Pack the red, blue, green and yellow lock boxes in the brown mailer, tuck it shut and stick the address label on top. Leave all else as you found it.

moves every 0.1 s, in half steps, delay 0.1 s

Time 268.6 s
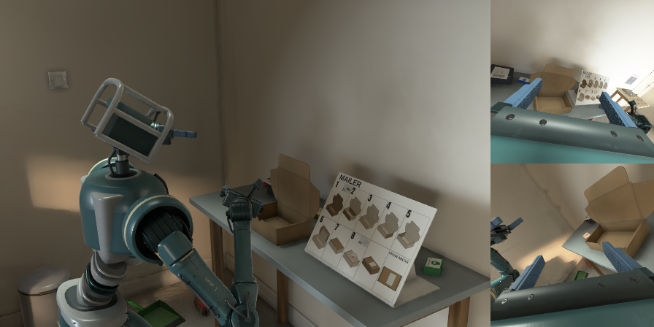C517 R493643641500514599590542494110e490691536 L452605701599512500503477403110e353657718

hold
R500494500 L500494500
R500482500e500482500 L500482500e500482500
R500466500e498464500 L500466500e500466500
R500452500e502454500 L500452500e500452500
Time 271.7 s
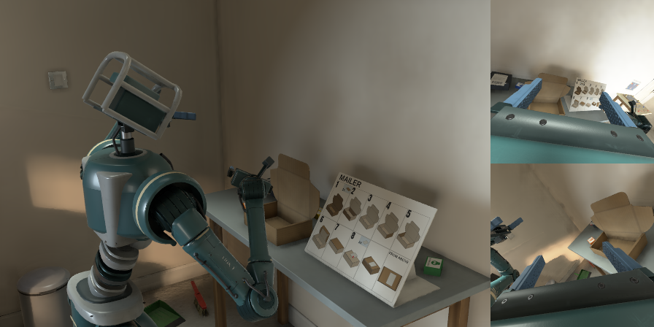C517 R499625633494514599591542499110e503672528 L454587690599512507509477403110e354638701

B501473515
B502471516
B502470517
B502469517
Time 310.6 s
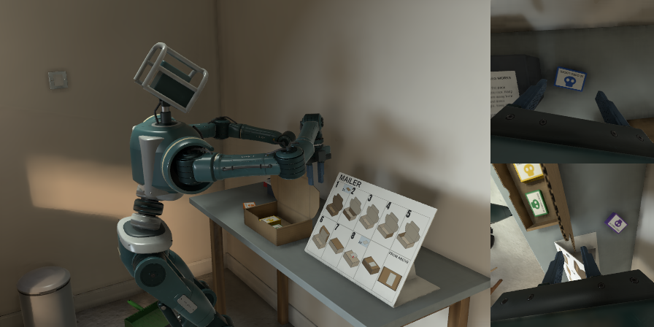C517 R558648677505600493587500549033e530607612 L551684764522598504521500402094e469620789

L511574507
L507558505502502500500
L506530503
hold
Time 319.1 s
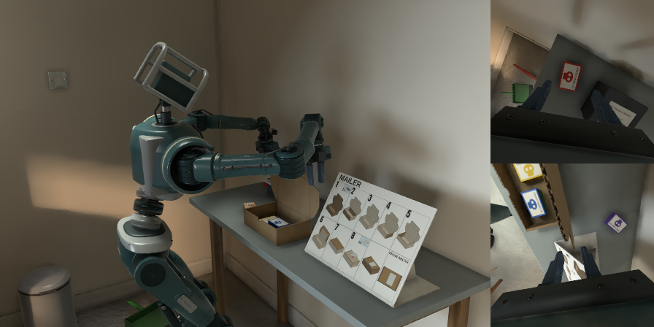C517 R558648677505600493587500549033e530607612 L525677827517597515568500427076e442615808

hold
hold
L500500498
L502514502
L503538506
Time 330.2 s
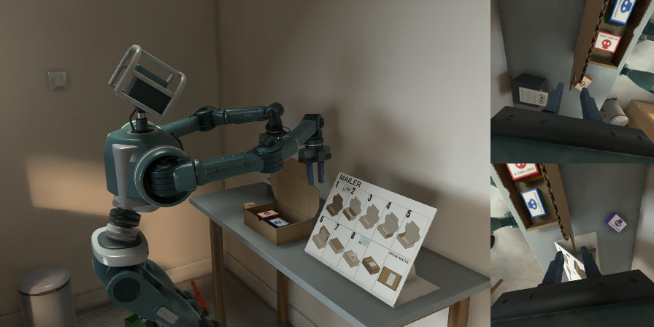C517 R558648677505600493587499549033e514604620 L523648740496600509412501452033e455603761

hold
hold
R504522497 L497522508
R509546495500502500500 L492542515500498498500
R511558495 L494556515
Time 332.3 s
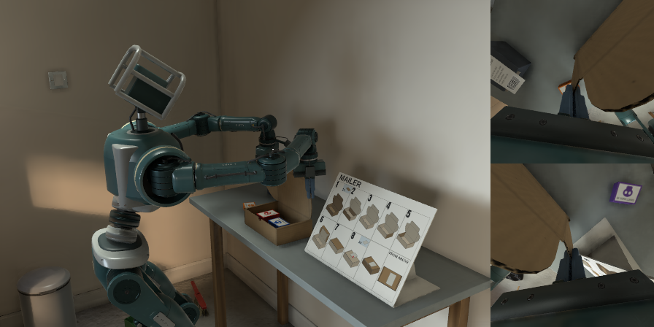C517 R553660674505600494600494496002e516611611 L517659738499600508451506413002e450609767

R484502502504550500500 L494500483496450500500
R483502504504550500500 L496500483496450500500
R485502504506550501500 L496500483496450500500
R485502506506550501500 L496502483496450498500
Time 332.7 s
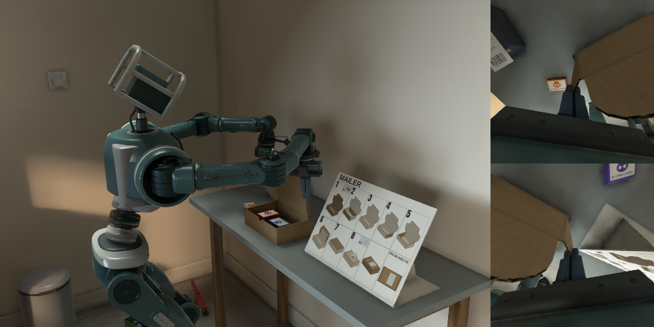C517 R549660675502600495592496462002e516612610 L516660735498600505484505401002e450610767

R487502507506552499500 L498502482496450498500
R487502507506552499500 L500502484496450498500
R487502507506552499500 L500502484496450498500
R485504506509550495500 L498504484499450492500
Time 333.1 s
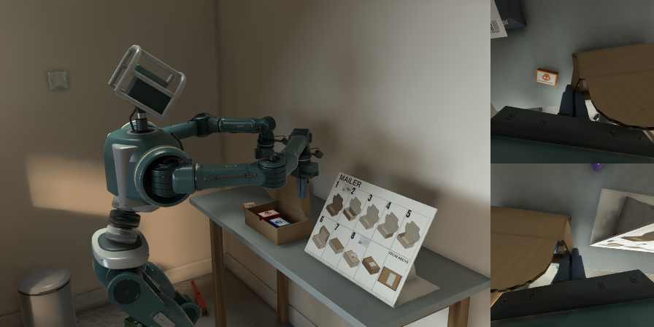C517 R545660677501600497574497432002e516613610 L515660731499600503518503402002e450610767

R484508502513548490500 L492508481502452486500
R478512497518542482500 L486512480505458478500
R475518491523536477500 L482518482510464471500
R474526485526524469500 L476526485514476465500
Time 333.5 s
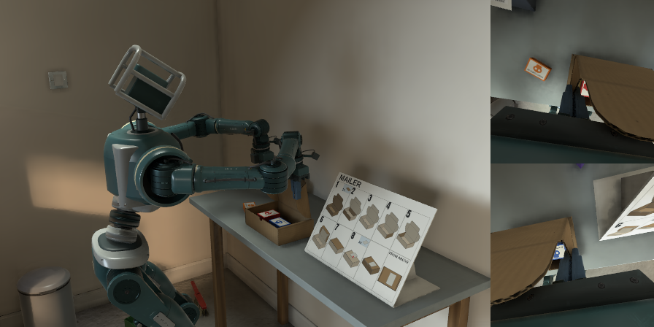C517 R540662678511599506550500413003e516615604 L514662726511599507547500412002e449611768

R474532481527514463500 L471532486519486460500
R476536479527508459500 L471538490523492458500
R476540479527504459500 L471542490523494458500
R480542480527504461500 L475546493525496459500
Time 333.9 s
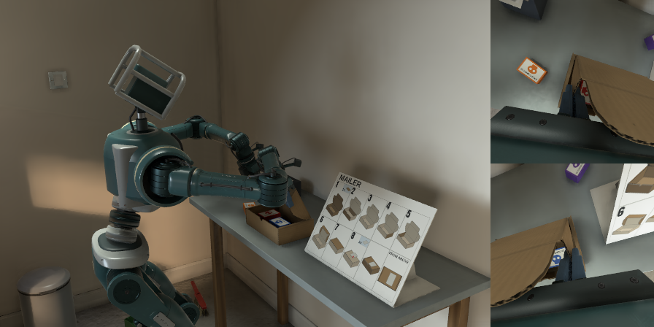C517 R534668676539590521544502410003e515620591 L508668722539590521553497415002e444613772

R484542482527502461500 L476546495525496461500e505532495
R488538484522502466500 L482542498520496464500e507534493
R491530489519502474500 L486534500515496472500e509530489
R497516494512502485500 L491522505510498483500
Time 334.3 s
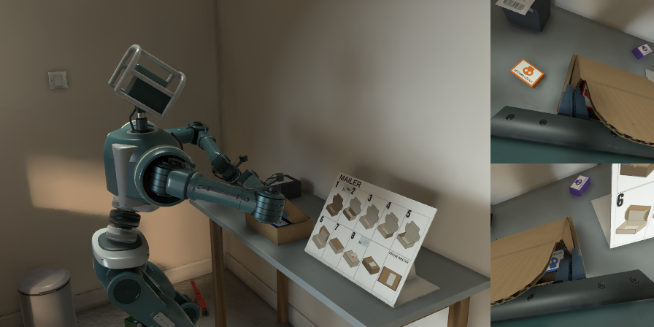C517 R530677673561572534545504411003e512629582 L504676719561572533552495415002e445620771

R501504494
hold
hold
R500500500500500500500
hold
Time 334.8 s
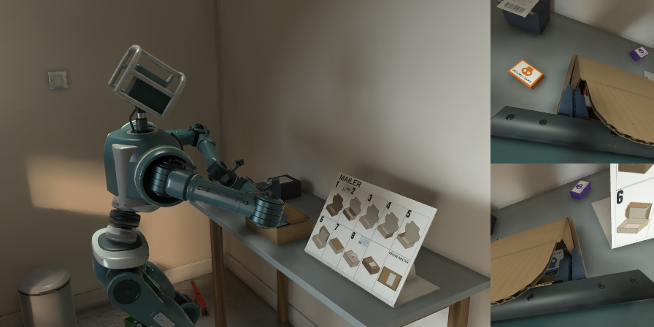C517 R530678673564568536545504411003e510632581 L504677719565568534551495414002e446622770

hold
hold
hold
R500500500500500500500
hold
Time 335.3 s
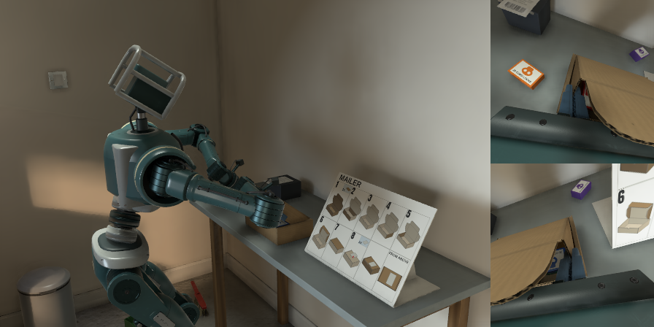C517 R529678674564568536545504411002e511632581 L504677719565568534551495414002e446622770

hold
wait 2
R500500498500500500516
hold
L500502502500498500500
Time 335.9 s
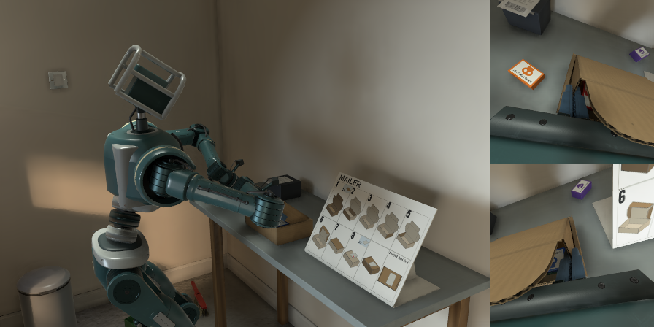C517 R529678674564568535545504411005e511632582 L504677720565568535551495414002e446622770

hold
R495490493502502502500
R480472480504502502500
R481458457
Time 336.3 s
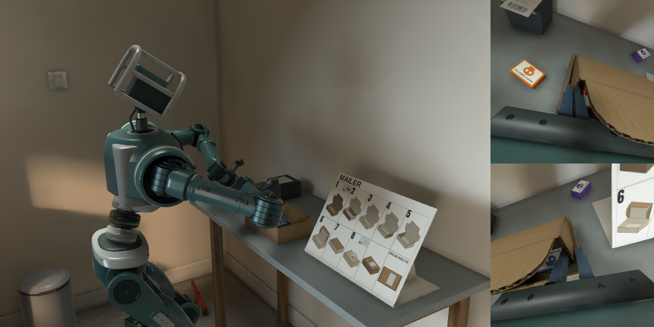C517 R529678673564568535545504411018e510632581 L504678720564568535552495415002e446622770

R502454434501500506500
R525452441502502516500
R536442484508502533500e490448465
R531432530511504546540e511448507
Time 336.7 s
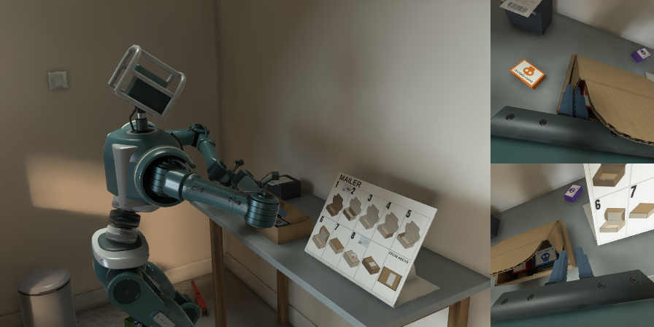C517 R528668662560571536543509410018e506626568 L504678720564568535552495415002e446622770

R513430556514504552540
R492436569513504556540
R472444581513502556540
R455450591513502556540
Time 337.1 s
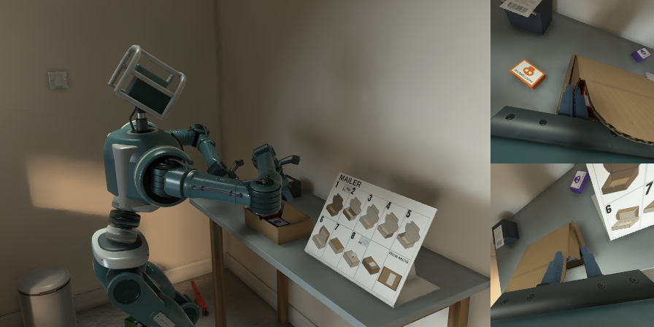C517 R532655671534584543533532411040e510618574 L504678720564568535552495415002e446622770

R442456598513504556540
R438462595514504552540
R441470590512504548540
R455488573509502539534
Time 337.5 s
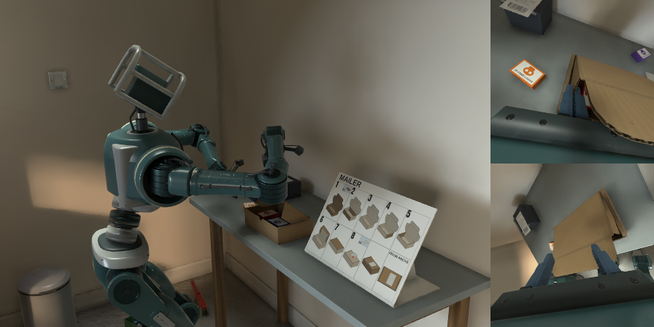C517 R522645691501586552515551415076e515617591 L504678720564568535552495415002e446622770

R472518545507502525500
R488534519505500511500 L500500500498500500517
R495524505
R500508502500500500500 L500500500
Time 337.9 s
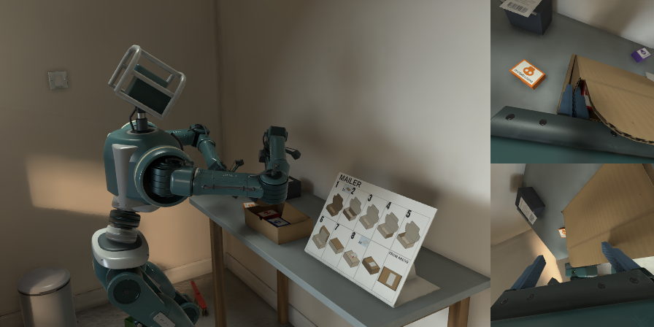C517 R516647702486581556503557418110e516621599 L504678720564568535552495415007e446622770

hold
L492492497
L475474487
L458460499500500502540
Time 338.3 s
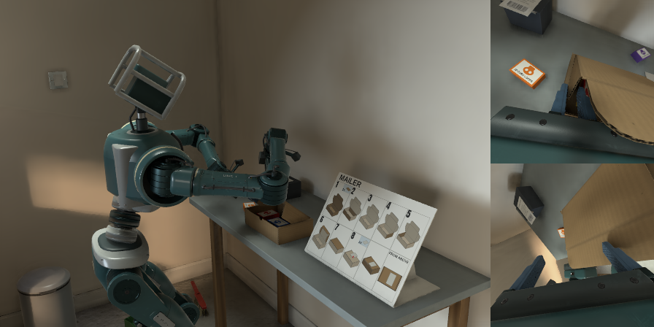C517 R515648702485581556503557418109e516622599 L503677720564568535552494415019e445622770

L446458534499498506540
R494508497 L456460563496494516540
R487522492e499504494 L490458565488490531540e444448534
R477538487e497516477 L523454559483488544540
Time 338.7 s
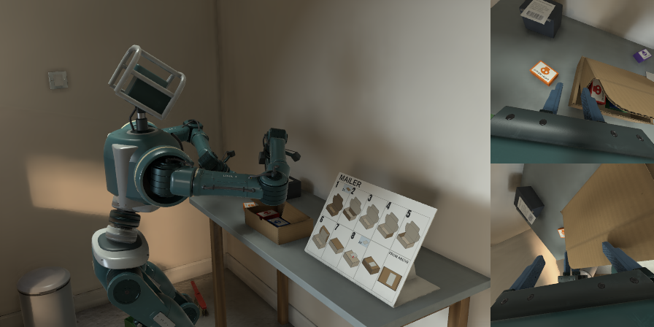C517 R515648702486581556503557418110e516622599 L494669725560572535554496416040e437617777

R474552485e495524473 L542450553480486550540
R472560485 L556458541480486550540
R475560487 L576478519482488546540
R481562488 L593506495486490537534
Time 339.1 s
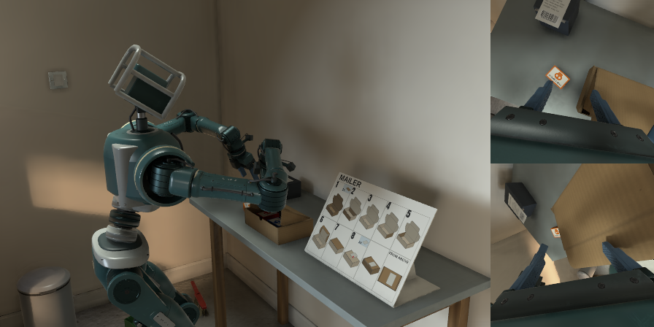C517 R510657699486581556503557418110e515626595 L502659737529591530562507421076e436607777

R485562490 L603534468491494521500
R489556493 L604556452495496509500
R493544495 L603566444500498504500
R496530498 L593564447500500502500
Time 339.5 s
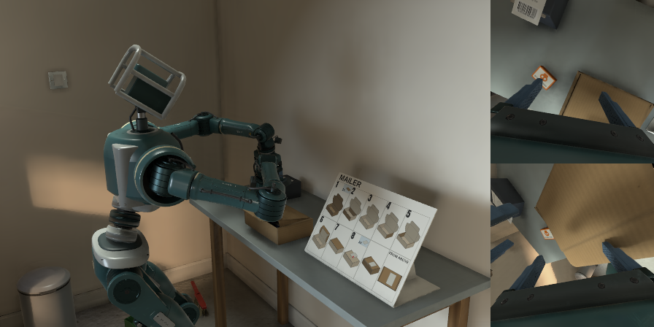C517 R506670697486581556503557418109e513632592 L522665731510596525564513424110e455609761

L576554455500500500500
R500504500 L552538470
L526518487
L508508497
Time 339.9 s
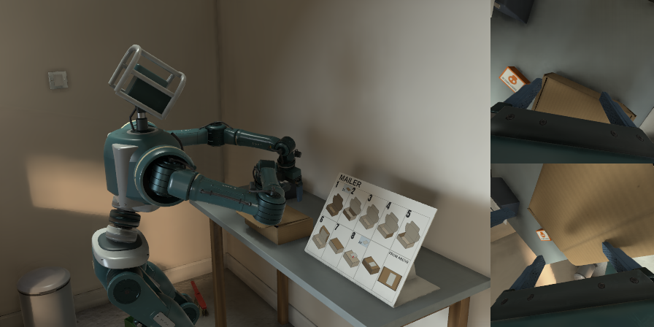C517 R506674697486581556503557418109e513634591 L538675722508597524564514424110e467615743

hold
hold
hold
R494500497 L500524502
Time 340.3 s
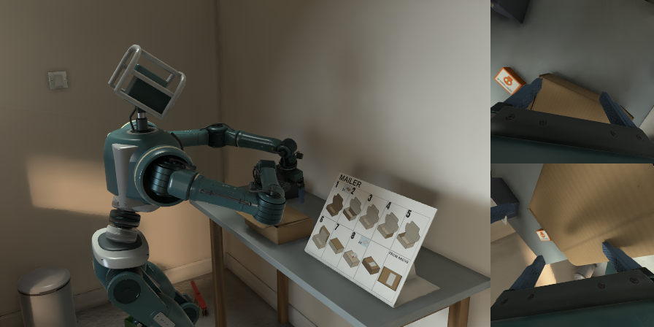C517 R506674697486581556503557418109e513634591 L539676721509597525564514424110e468616742

R487500492 L498548504
R483502490500498500500 L492552499
R481502490 L489536495500498500500
R481500490500498502500 L491526495
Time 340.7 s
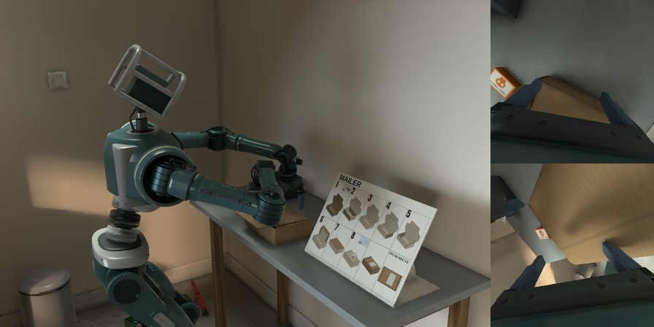C517 R504674696485581556503557418109e512634590 L538683721509597525564514424110e467620742

R483502492500498502500 L496520498
R489516495 L500512500
R491530495
R493540495
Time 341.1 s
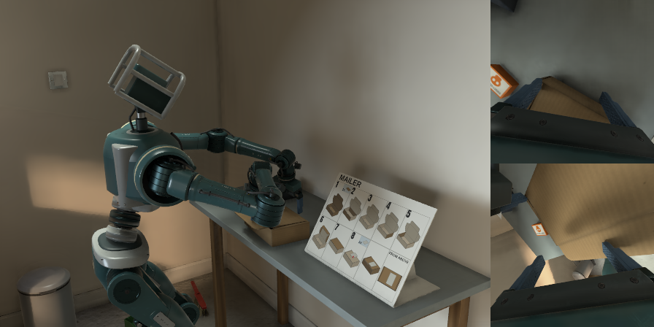C517 R500675694484581556504557418109e512635589 L537686721508596526564514425110e467621742

R491546495
R491556495500500504500 L500510500
R491564495501500506500
R494562497e491524493
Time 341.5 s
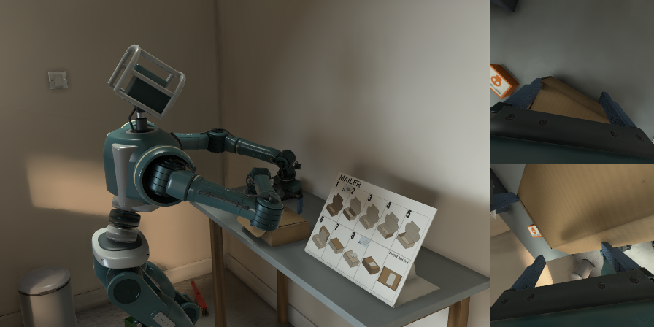C517 R500680694485581556506558418107e511637588 L537686721508596526564515425110e467621742

R498566498502500504500
R502554500
hold
hold
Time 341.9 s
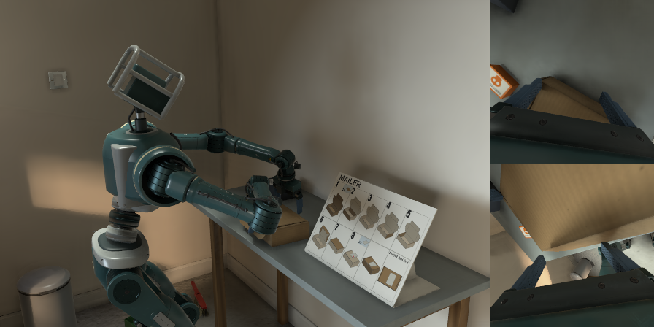C517 R498686693483581556504557418107e510640587 L537686721509596526564515425110e467621742

hold
hold
R505500505506502499500 L499510494496506500500
R507500505508504499500 L497510492496512500500
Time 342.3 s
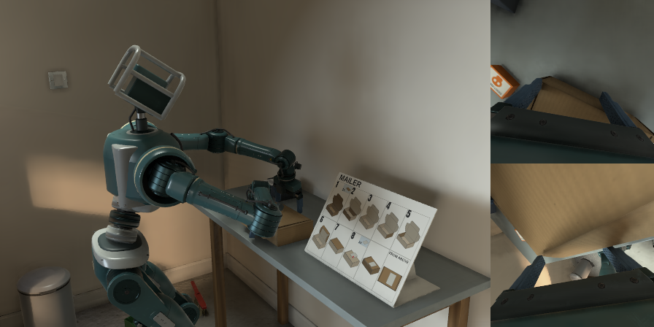C517 R499690693483581557504558419110e509641587 L537686721508596526564515425110e467621742

R515488508504504498500 L497506492496512498500
R521474513500502498500 L499504494
R520460515 L498502496
R519452512 L499500494496504500500
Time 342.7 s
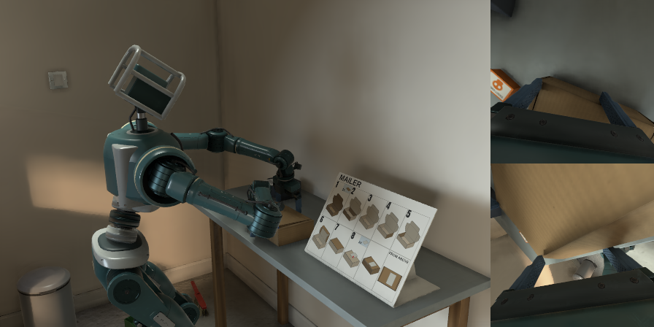C517 R500689694485580558501559419110e509641587 L537686721510596526559515421110e467621743

R517450512 L499500492
R519450510 L497500492
R521456513 L497498492
R526464515 L497500492496504500500
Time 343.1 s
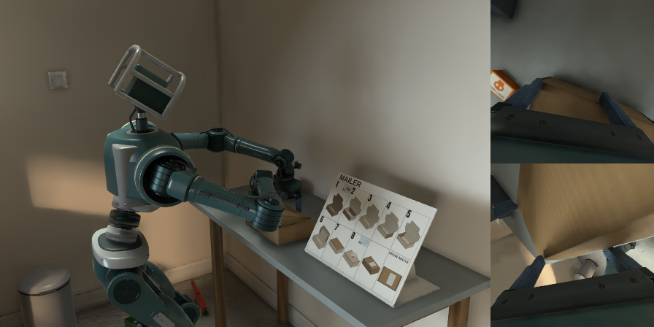C517 R503680695485580558501559419110e511637588 L537685721510596526559515421110e467620744

R532478520
R536488520
R530496516
hold
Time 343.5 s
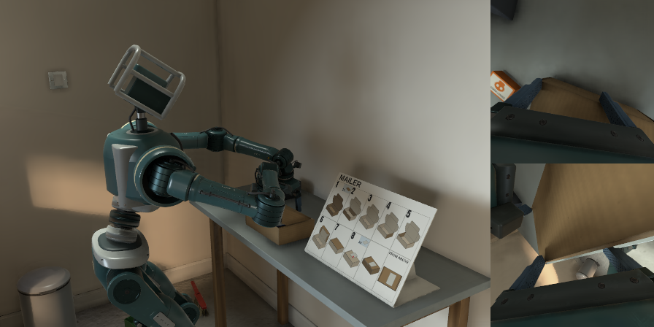C517 R508674698484579559502560420110e512635591 L537685721511596526558515420110e466620744

R509504505
hold
hold
R504500502498500498500
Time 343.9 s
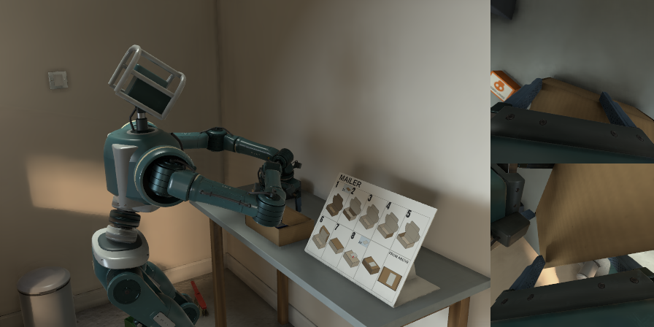C517 R510675699485579559501560420110e512635592 L537685720511596526558515420110e466620744

R505502507493500495500
R505504509487498490500
R503508510480500485500
R503512510474504483500 L498506496
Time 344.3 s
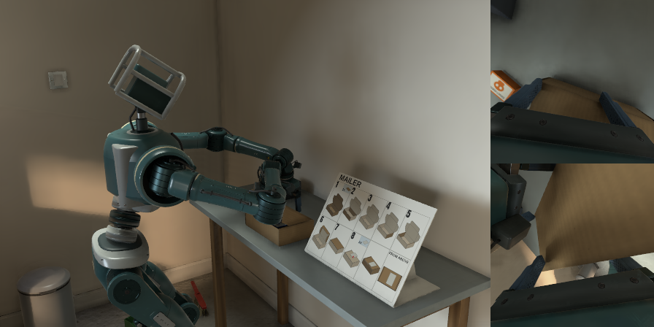C517 R511675699487582556502556417110e513634594 L537685720511596525558515420110e466620744

R503514506470506482500
R504514502470506484500 L498508498
R502514500473508487500
R500514500475512487500 L498508498
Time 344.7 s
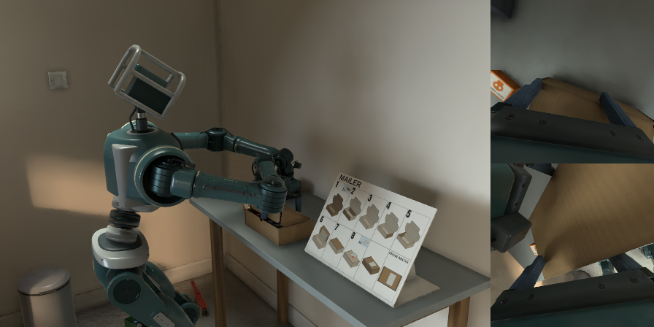C517 R511677701498591540503540409110e515629604 L537685720511596525558514420110e466620744

R494512499477520489500
R488514499477528493500 L498508500
R484516498480532496500 L498508500
R482522496482532496500e495490538 L498510500
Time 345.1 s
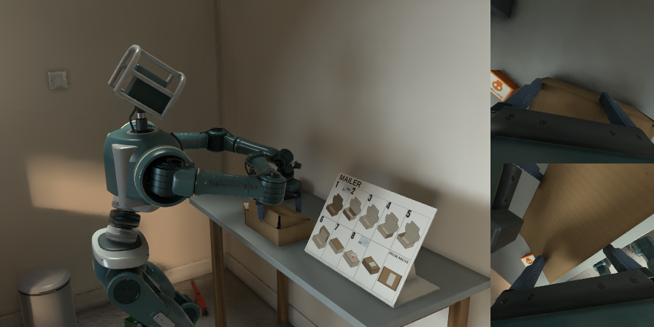C517 R509680700508597525492525404109e515626613 L537685720511596525558514420110e466621744

R486528498492524499500e495502522 L498510500
R490532501500514502500 L498510500
R492534501
R494530501502500502500
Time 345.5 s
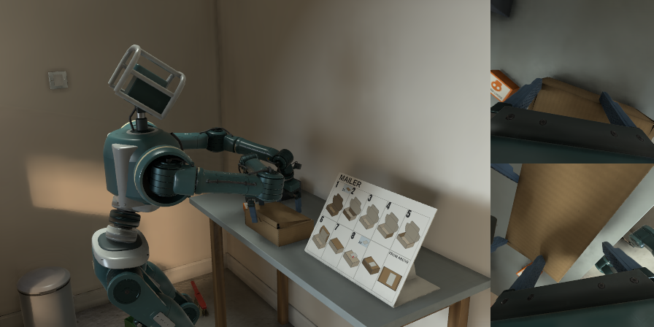C517 R506685700513598517475520405109e514627617 L537686720511596525558514420110e466621744

R496520503 L498508500
hold
R500502500500500502500
hold
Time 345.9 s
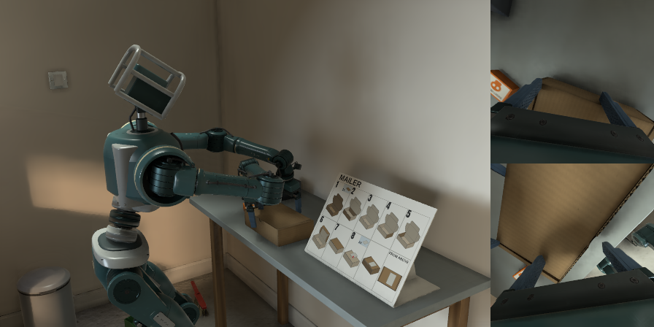C517 R506688700512598518474521406110e514629617 L537686720511596525558514420110e466621744

R500502500 L498502502
L493482509
R500498500 L487460523
R500476500 L478444546502510498500
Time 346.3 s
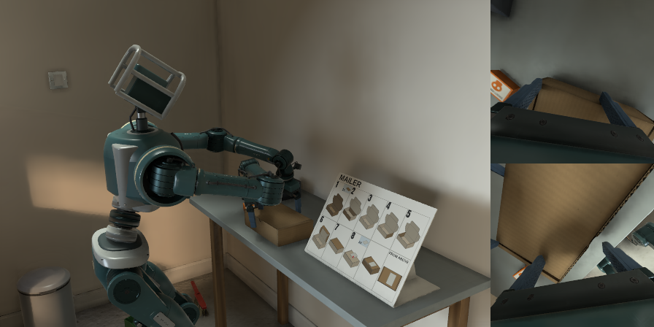C517 R506689700511598518474521406110e514629617 L536685721510596525558514420110e466620745

R504454500500498500460 L474448569506522497500
R524446499502486502460 L466466595512534497500
R547454498503476504460 L465486609517544496500
R561468497505470507460 L469498603519550496500
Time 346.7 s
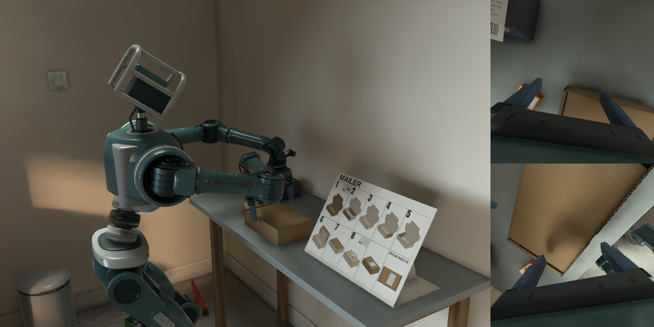C517 R507681700510598519478521405099e514626616 L531675735516595527546517413110e458614758

R563482497507466509460 L475498592519552494500
R563490495507464509460 L479498578521554494500
R563492495507464507460 L481496570521554494460e436486545
R563490497507464507460 L484496563521554494460
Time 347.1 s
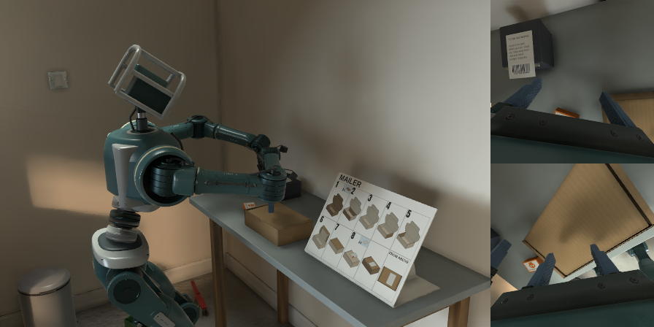C517 R520676699499597524499524403063e515624611 L526675754531590531512529405110e443613773

R563490495507466507460 L485496559521552494460
R563490495507466509460 L485498555521552494465
R563490495507464507464 L486498551519554494500
R563490495507464507500 L486498549519554496500
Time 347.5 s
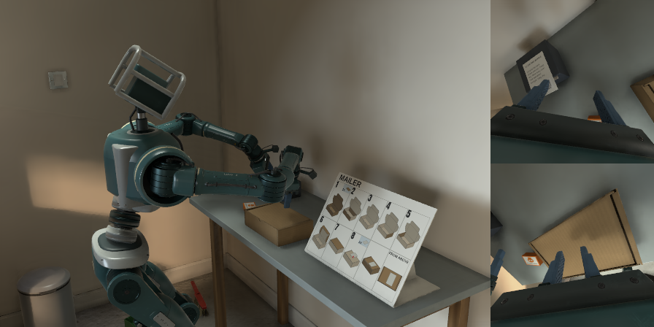C517 R533674698486595528521530407027e515625612 L523674766546584529478543412081e430611781

R561490495505466507500 L486496547521554494500
R553492494505472507500 L489496545521554494500
R541494497505478505500 L487498545519552494500
R523498497 L487498543519548496500e455496509
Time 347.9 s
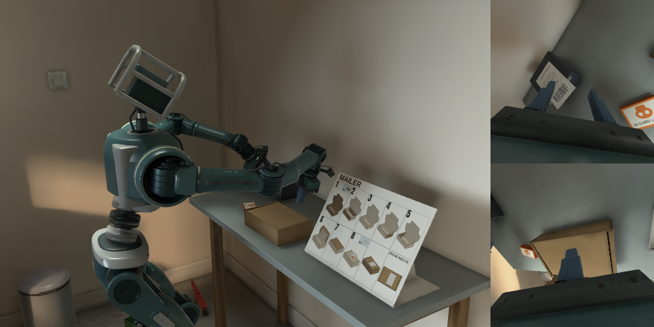C517 R546672696474593528541536416000e514623622 L520674776559578519449555434064e417612785

R508500499500496498500 L488498537517544496500e463492506
L491498527513536495500
R500500500500500500500 L494500519508526497500
L497500512
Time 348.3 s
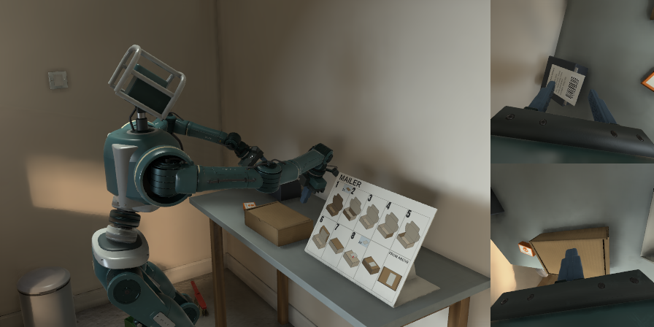C517 R548672696472592527545537419000e513622626 L518673784566574508434563459064e409611787

L500500504502504500500
hold
hold
L502520502
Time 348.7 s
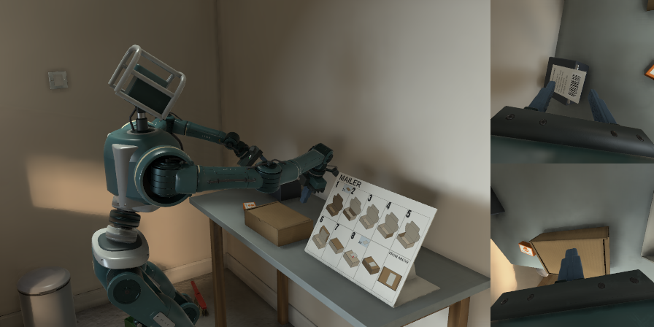C517 R548672696472592527545538419000e513622626 L518673785567574506432565465064e408611787

L505540507500502500500
L515552510
L523550513
L530536516
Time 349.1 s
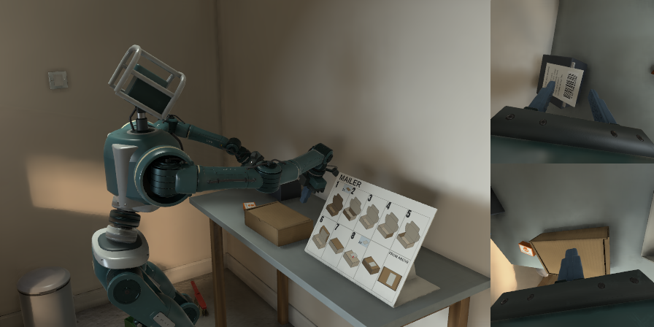C517 R548672696472592527545538419000e513622626 L520681787567574505432564465064e411614787

L534518520
L532494518
L521480513
R500500500 L511468505
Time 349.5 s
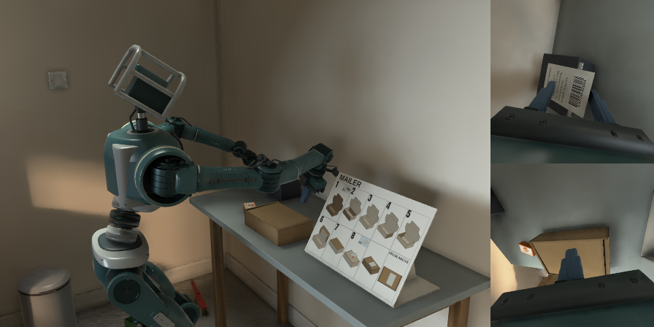C517 R548672696472592527545538419000e513622626 L526684790567574505432564465064e418616785

L506468503500500500460
L500478500500500500460
L496494498500500500460
L494504497500500500460
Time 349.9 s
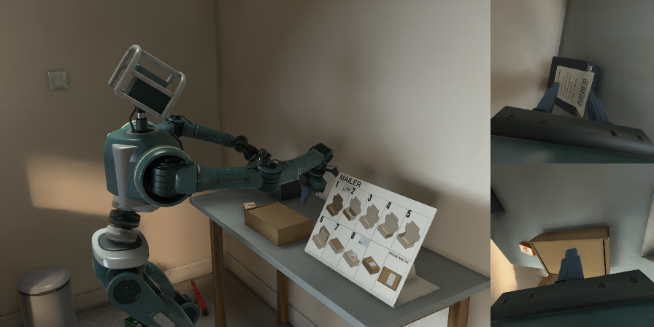C517 R548672696472592527545538419000e513622626 L527678790567574505432564465044e419615785

L494504497500500500460
L494504497
L494504497
L494504497
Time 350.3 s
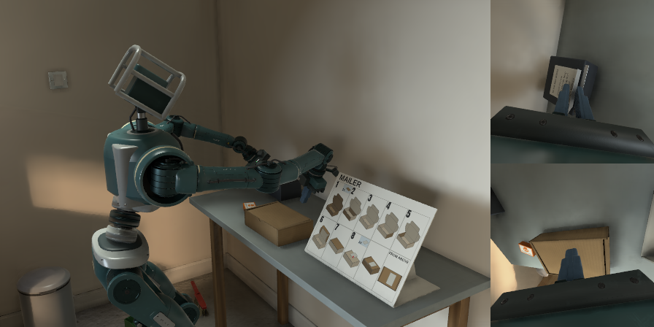C517 R548672696472592527545538419000e513622626 L526679790567574505432564465010e418615785

L494502497
L496504498
L494504497
hold
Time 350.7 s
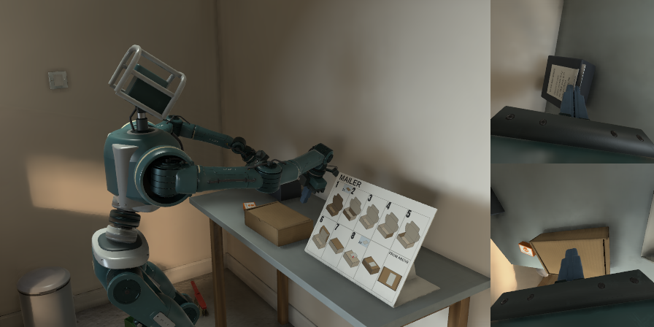C517 R548672696472592527545538419000e513622626 L525680789567574505432564465000e416615786

L500498500
L506484503e504488500
L511468505
L515456508
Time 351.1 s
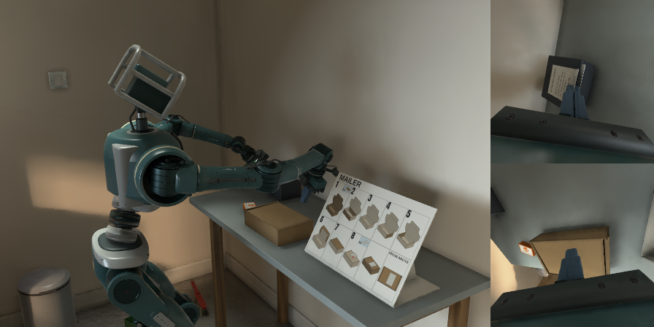C517 R548672696472592527545538419000e513622626 L525678789567574505432564465000e416614786

L511454505
L509438505
L506428503
L504428502
